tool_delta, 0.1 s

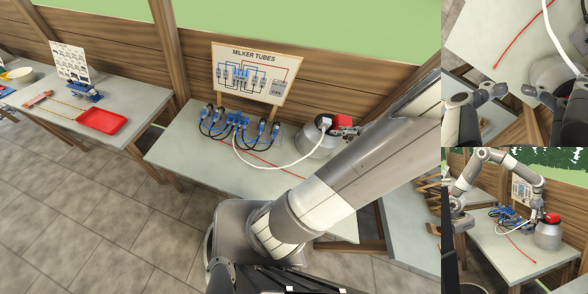R 621 578 364, 0 100 2, -29 -2 96, 23, tips 0 -24 158, 30 123 159, 0 22 160, -30 125 157. Base. Head 2 56. Camera 862, 0 83 56, 100 0 0

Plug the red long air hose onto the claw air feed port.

R485464549497498529499t500500500i500502498m500500500r500500500 B500500500 E500500
